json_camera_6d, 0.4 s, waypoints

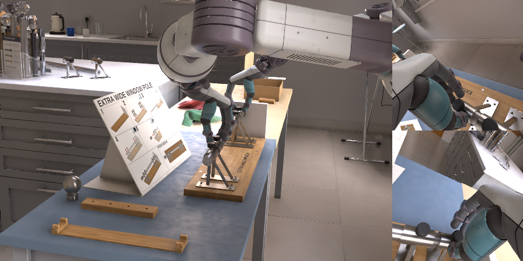R 162 -91 1882, -7 95 30, -84 -22 49, 27, tips 21 34 153, 34 82 155, 9 82 154. L 59 16 1469, 1 96 29, -74 20 -64, 28, tips 22 -34 153, 34 -82 154, 9 -82 155. Base. Camera 533, 3 -97 -26
{"right": {"position": [0.162, -0.091, 1.882], "rotation": [-0.531, 0.217, -0.819, -0.845, -0.219, 0.489], "gripper": 0.027, "thumb": [0.021, 0.034, 0.153], "index": [0.034, 0.082, 0.155], "middle": [0.009, 0.082, 0.154]}, "left": {"position": [0.059, 0.016, 1.469], "rotation": [0.673, 0.203, -0.711, -0.739, 0.201, -0.643], "gripper": 0.028, "thumb": [0.022, -0.034, 0.153], "index": [0.034, -0.082, 0.154], "middle": [0.009, -0.082, 0.155]}, "base": [0.000, 0.000, 0.000]}

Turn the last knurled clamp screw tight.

{"right": {"position": [0.163, -0.091, 1.883], "rotation": [-0.109, 0.252, -0.962, -0.990, -0.119, 0.081], "gripper": 0.027, "thumb": [0.022, 0.033, 0.153], "index": [0.034, 0.082, 0.155], "middle": [0.009, 0.082, 0.154]}, "left": {"position": [0.061, 0.016, 1.468], "rotation": [0.981, 0.083, -0.172, -0.190, 0.305, -0.933], "gripper": 0.028, "thumb": [0.022, -0.034, 0.153], "index": [0.033, -0.082, 0.155], "middle": [0.009, -0.082, 0.155]}, "base": [0.000, 0.000, 0.000]}
